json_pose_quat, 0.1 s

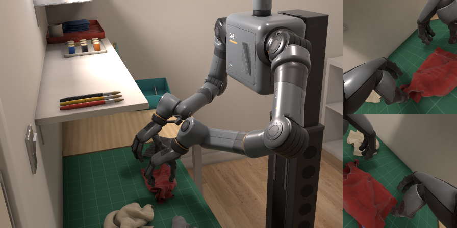R 467 -110 862, 3 0 -100, 99 17 3, 48, tips 16 15 124, 26 79 125, 6 79 125, -16 80 121. L 463 69 860, 5 -2 -100, -97 24 -5, 48, tips 17 -14 124, 26 -79 125, 6 -80 125, -15 -79 121. Base. Camera 732 1206 1581, -25 -89 -38, -95 29 -6
{"right": {"position": [0.467, -0.110, 0.862], "rotation": [0.011, 0.645, 0.764, 0.009], "gripper": 0.048, "thumb": [0.016, 0.015, 0.124], "index": [0.026, 0.079, 0.125], "middle": [0.006, 0.079, 0.125], "ring": [-0.016, 0.080, 0.121]}, "left": {"position": [0.463, 0.069, 0.860], "rotation": [0.013, -0.617, 0.786, -0.024], "gripper": 0.048, "thumb": [0.017, -0.014, 0.124], "index": [0.026, -0.079, 0.125], "middle": [0.006, -0.080, 0.125], "ring": [-0.015, -0.079, 0.121]}, "base": [0.000, 0.000, 0.000]}

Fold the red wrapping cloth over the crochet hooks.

{"right": {"position": [0.466, -0.110, 0.869], "rotation": [0.010, 0.644, 0.765, 0.008], "gripper": 0.049, "thumb": [0.016, 0.014, 0.124], "middle": [0.006, 0.080, 0.125], "ring": [-0.015, 0.080, 0.121]}, "left": {"position": [0.462, 0.069, 0.867], "rotation": [0.011, -0.617, 0.787, -0.023], "gripper": 0.050, "thumb": [0.017, -0.013, 0.124], "ring": [-0.015, -0.080, 0.121]}}
